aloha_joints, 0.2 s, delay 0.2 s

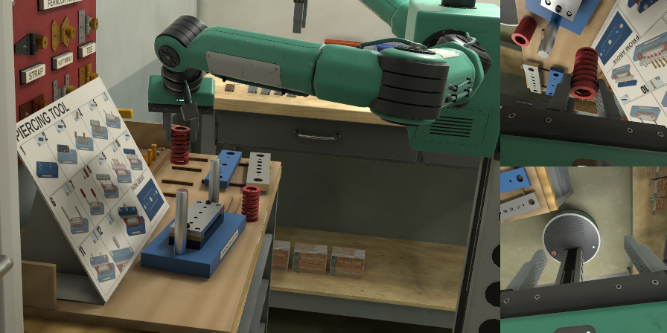R joints 119 51 -86 123 -59 101 -104, 409 -201 341, 0 1 -100, 0 -100 -1, 110. L joints 113 76 -110 98 -59 75 -59, 557 418 204, 11 -49 -86, 98 22 0, 34. Torso joints 614. Base. Camera 253 1670 566, 13 -94 -31, -99 -16 6
[1.972, 1.329, -1.916, 1.714, -1.027, 1.313, -1.033, 0.31, 2.082, 0.895, -1.497, 2.155, -1.038, 1.767, -1.814, 1.00, 0.614, 0.000, 0.000, 0.000]

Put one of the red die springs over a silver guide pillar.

[1.977, 1.416, -1.851, 1.549, -1.012, 1.531, -1.254, 0.00, 2.081, 0.895, -1.497, 2.155, -1.039, 1.767, -1.815, 1.00, 0.615, 0.000, 0.000, 0.000]
